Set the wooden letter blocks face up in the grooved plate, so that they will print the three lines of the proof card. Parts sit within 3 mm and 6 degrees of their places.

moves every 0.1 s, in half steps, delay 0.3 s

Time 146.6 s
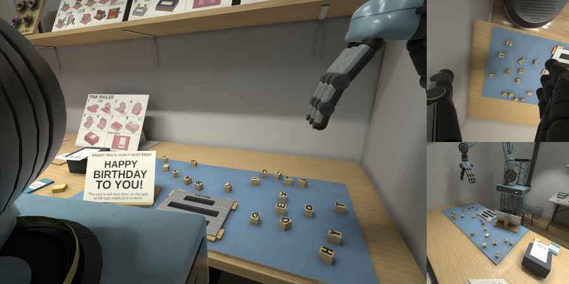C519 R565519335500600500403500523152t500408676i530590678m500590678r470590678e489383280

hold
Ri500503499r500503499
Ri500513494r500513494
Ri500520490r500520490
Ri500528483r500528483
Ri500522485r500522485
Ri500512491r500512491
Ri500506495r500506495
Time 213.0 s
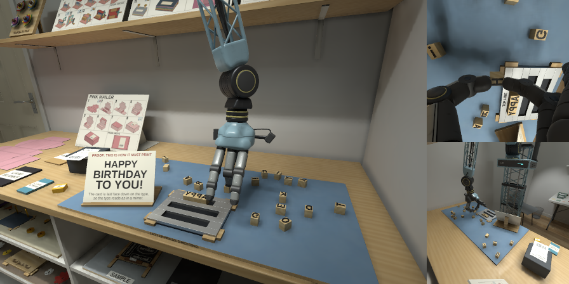C519 R507577384495599486464485408017t500478658i530613666m500517660r470614666e478397386

R487518494
R499510498
hold
hold
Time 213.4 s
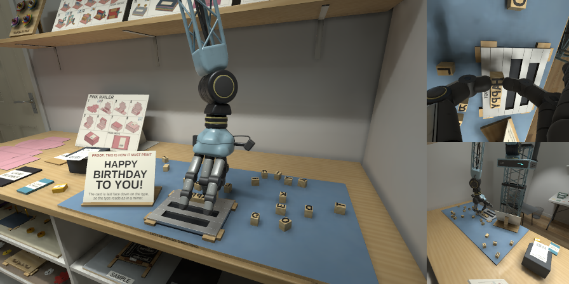C519 R497581379494598483463482409017t500478658i530613666m500518660r470614666e476400387

hold
R498502501
R494504501498500501500
R490504503497500502500
R492504502
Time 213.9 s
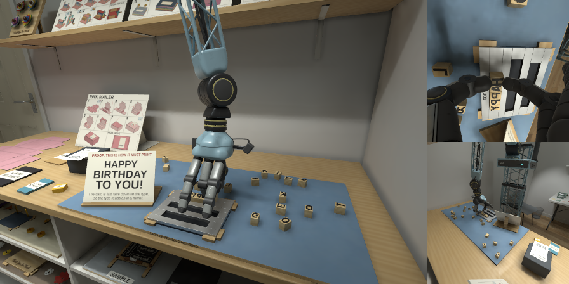C519 R497582379494598483463482409017t500478658i530613666m500518660r470614666e476401387

R496506500
R500508500
R502506503
R499506503502500499500
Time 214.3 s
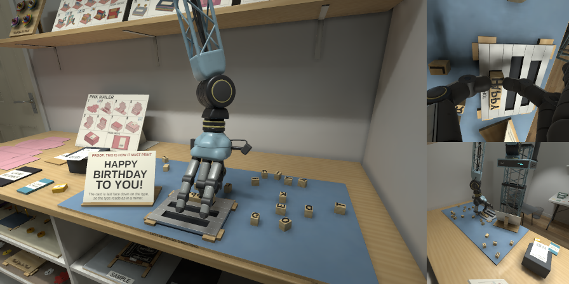C519 R495583379493598482463480409017t500478658i530613666m500518660r470614666e474402388

R497506499505500497500
R498506497509500495500
R500506496510500497500
R501504497508500498500
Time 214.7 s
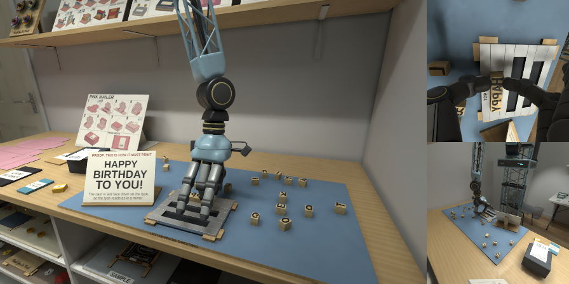C519 R495584379494598483463482409017t500478658i530613666m500518660r470614666e475403388

hold
R500500500
hold
hold
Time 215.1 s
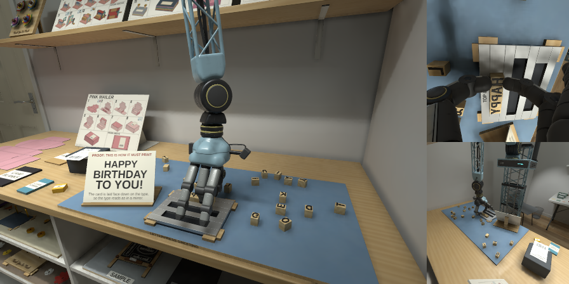C519 R495585379496599488463487408017t500478657i530613666m500518660r470613666e485401386

Rt500501500m500499500
R500502500t500499500m500501500
hold
Rm500501500
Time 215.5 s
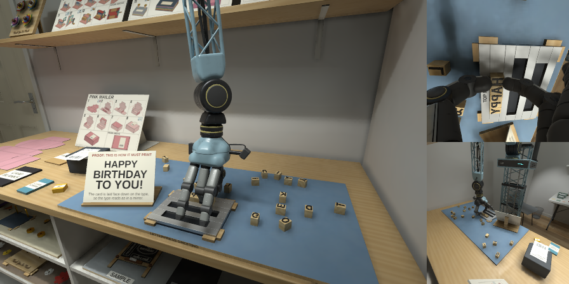C519 R495585379496599488463487408017t500478657i530613666m500518660r470613666e485401386

Rt500498500m500502500
Rt500498500m500502500
Rt500496500m500504500
Rt500498500i500506496m500504500r500505496
R500498500i500509494r500508494
R500488500i500509493r500509493
R505478504500506500500i500506495
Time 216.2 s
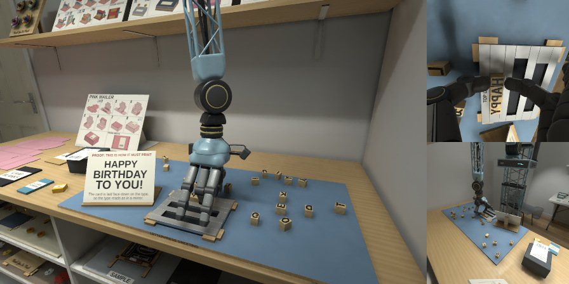C519 R495585379496599488463487408025t500474657i530614665m500522660r470614665e485402386

R521470516500520500500r500504497
R543474531498540501500i500502498e477488500
R568484553498564501500r500501499e482508505
R588494569500582500500i500501499
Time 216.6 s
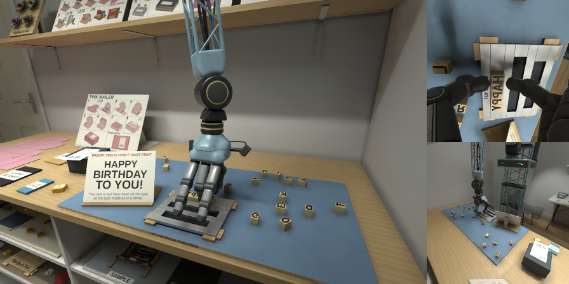C519 R497581380495599489457487410026t500474657i530623658m500524660r470623658e483398385

R599498577500594500500
R599502577500596500500r500503497
R596500574502592499500
R584500565502580499500e527532503
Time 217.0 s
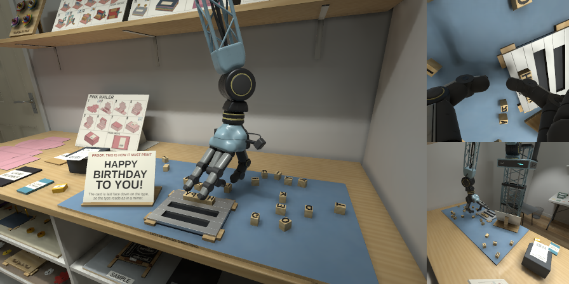C519 R512579393489599492417486445026t500474657i530625657m500524660r470622660e481403387

R562500547502558499500
R539502528502536499500
R514502513502516499500
hold
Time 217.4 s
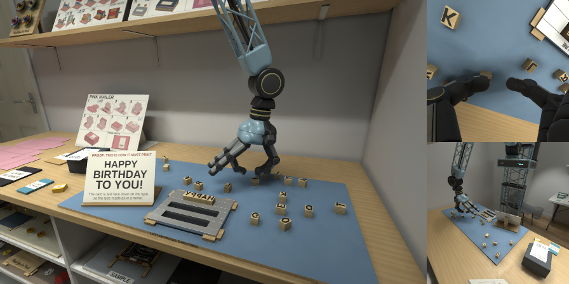C519 R529579407486599499401486498026t500474657i530625657m500524660r470622659e484410388

hold
hold
R500520500
R500536500
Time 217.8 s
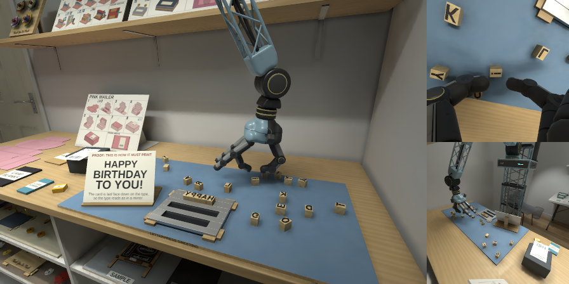C519 R531579408487599501401487505026t500474657i530625657m500524660r470622659e485411388

R499538498
R500526500t500502501m500498500r500503497
R500512500t500505501m500495500
Rt500505500
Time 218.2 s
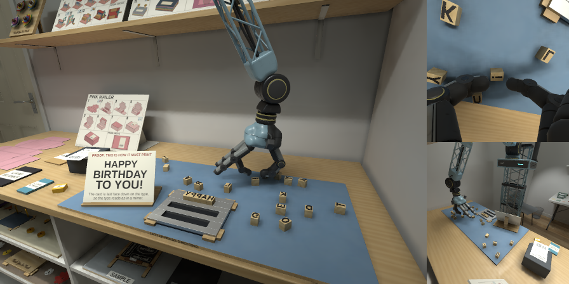C519 R531585408487599500401487505026t500474657i530625657m500524660r470622659e486416389

Rt500504500m500494500r500503497
Rt500503500
Rt500498499m500499499
Rt500500499i500497503m500497498r500502498
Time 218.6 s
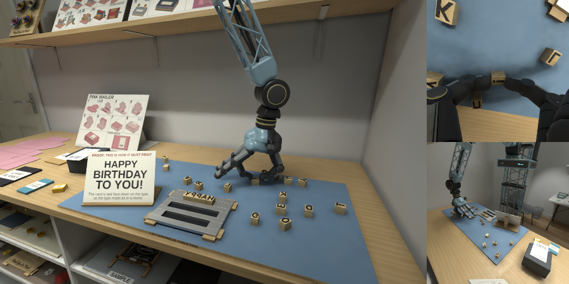C519 R531586408487599501401487505018t500478658i530625657m500519661r470621660e486417389

Ri500493506r500499500
Rt500502499m500497499r500499501
Ri500496503
Ri500496503r500501499
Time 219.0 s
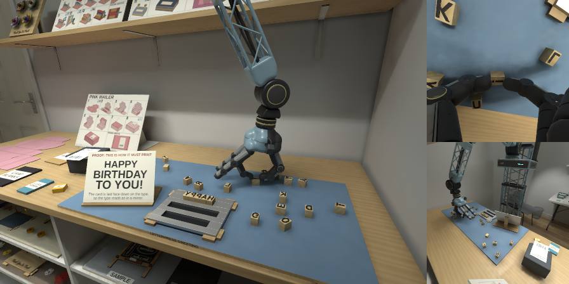C519 R531586408487599501401487505017t500478658i530622659m500518660r470619662e486417389

Ri500496503
Ri500496503
R500498500i500497502r500498501
R500486500r500497502
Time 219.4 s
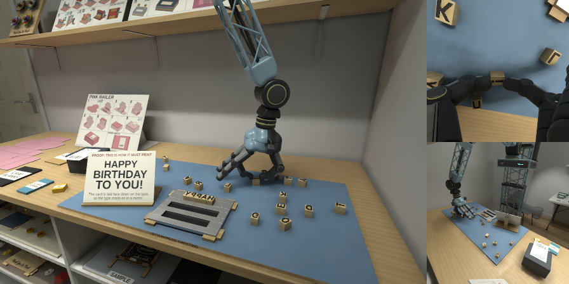C519 R531586408487599501401487505017t500478657i530616664m500518660r470618663e486417389

R497468495500504500500r500496503
R486454480501516502500
R473452458501532502500
R454468432501554502500
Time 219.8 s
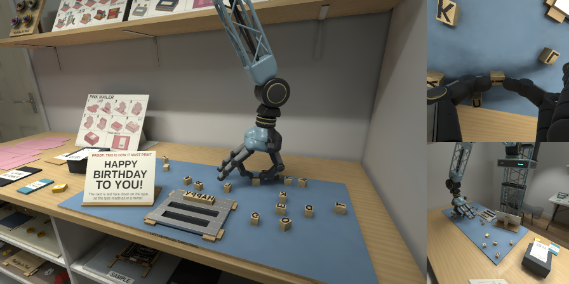C519 R531583408487599501401487506017t500478658i530613666m500518660r470615665e485415389

R441486417499570503500
R435498420499570503500e527452480
R439500434499560503500e535462480
R442500443499554503500e510478490
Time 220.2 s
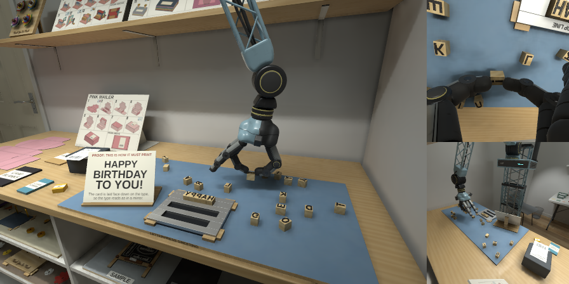C519 R523577396487599507409485539017t500478658i530613666m500518660r470613666e487402385

R440500447501556502500e465494507
R430500450501558502500e437504515
R426500452501560502500
R423502454501562502500
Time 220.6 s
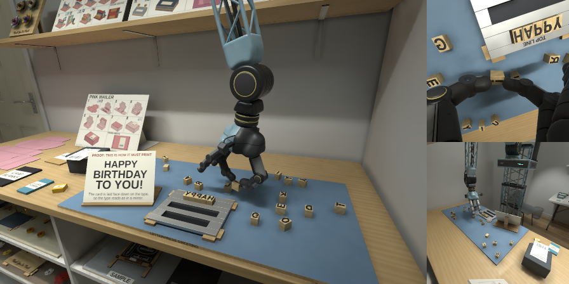C519 R511577383490599512434484573016t500478658i530613666m500518660r470613666e487397384

R413500457500568500500
R404500461500572500500
R395500466502576499500
R391502471502576499500
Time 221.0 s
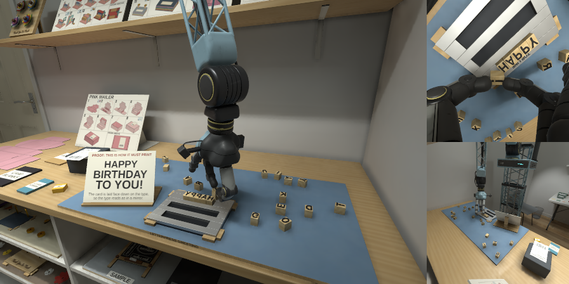C519 R495577374495599516473483595017t500478658i530613666m500518660r470613666e473398387

R402510478502566499500e392514500
R423520487502550499500e412522500
R453524495502528499500e448526502
R481520499500512500500e479520503
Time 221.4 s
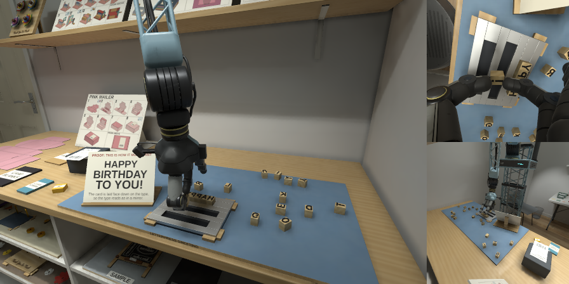C519 R474577368504598517524482595016t500478658i530613666m500518660r470613666e452400387

R496512500e495512503
Re501506502
hold
hold
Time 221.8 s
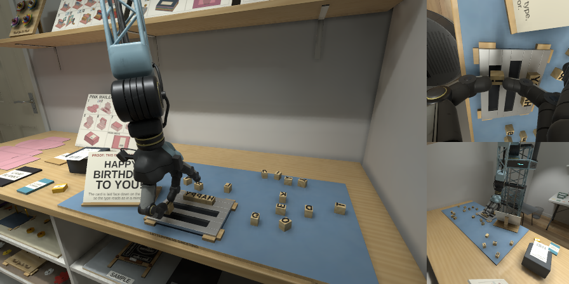C519 R468581367507598517537482591016t500478658i530613666m500518660r470613666e445404388

hold
R498502501
R495504503
R494506501500502500500
R494504501
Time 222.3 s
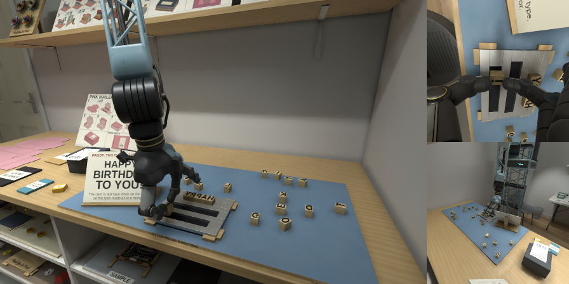C519 R467582367507598517536482591016t500478658i530613666m500518660r470613666e445404388

R496504500
R497504499
R500504500498500501500
R501506502495500503500
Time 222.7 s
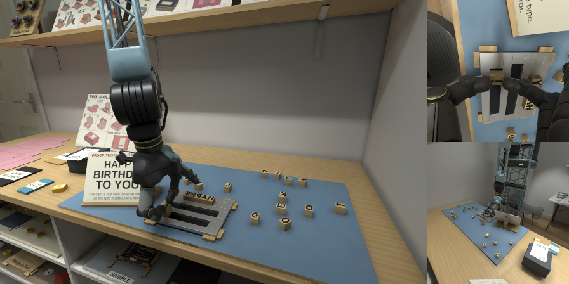C519 R466583368507598517537482591016t500478658i530613666m500517660r470613666e444405388

R500506504491500505500
R502506503489500504500
hold
R501502502
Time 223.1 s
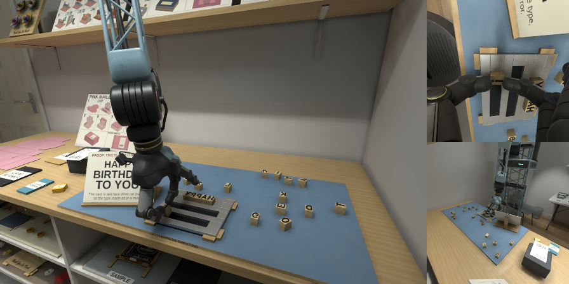C519 R466584368506599514537484591016t500478658i530613666m500518660r470613666e447405388

hold
hold
Rt500501500
R500502500m500499499
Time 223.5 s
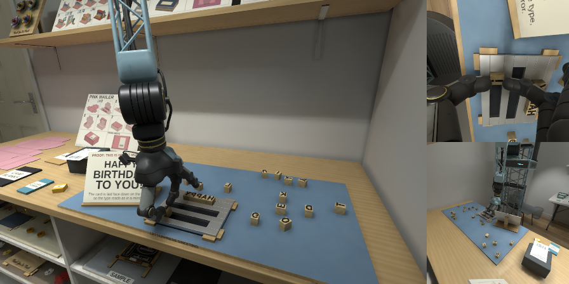C519 R466585368504599510538489592016t500478658i530613666m500518660r470613666e450404388

Rt500499500m500501500
hold
Rm500501500
Rt500498500i500502499m500503500r500502499
Rt500496500i500507495m500505500r500506495
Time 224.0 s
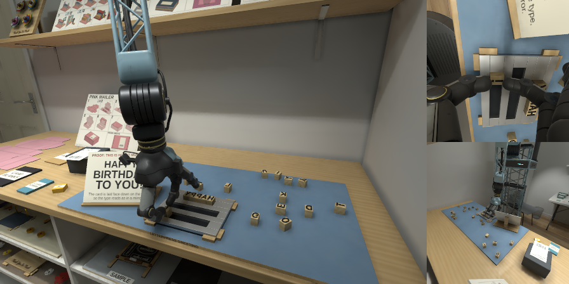C519 R466585368504599510538489592017t500478658i530613666m500518660r470613666e450405388

Rt500497500i500508494r500508494
R500494500i500507494r500505496
R500486500i500505496r500509492
R511478507500498500500i500503497r500505496
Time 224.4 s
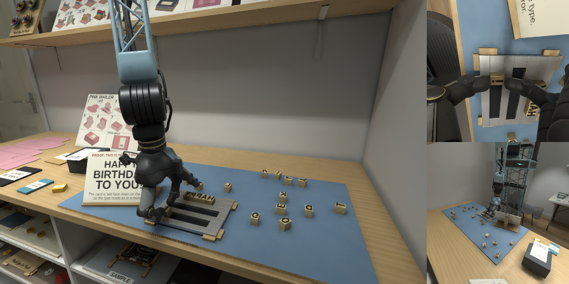C519 R466585368504599510538489592024t500475658i530619662m500522660r470617664e450405388

R529472518500496500500i500502498r500503497
R556476537500492500500
R583486556500490500500r500501499
R603496570500488500500
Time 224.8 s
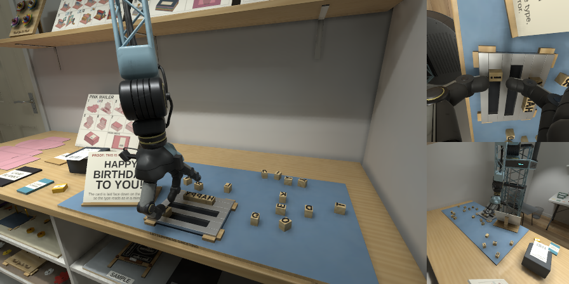C519 R468581370504599510536489592026t500474658i530623658m500523660r470623658e452400387

R612500579501486502500
R614500578503486501500
R616500577502486499500
R613498576502486499500
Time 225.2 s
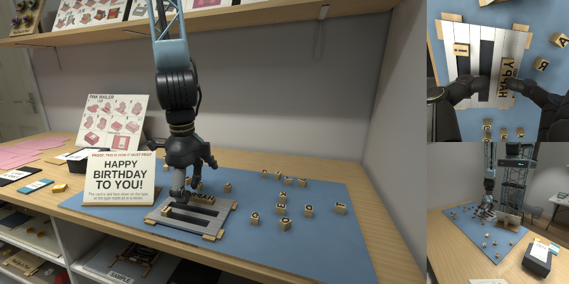C519 R487579383503599511528489595026t500474658i530624657m500523660r470624657e473396386

R611498577503486501500
R609500573503486501500
R604500569503488501500
R600500570502488499500
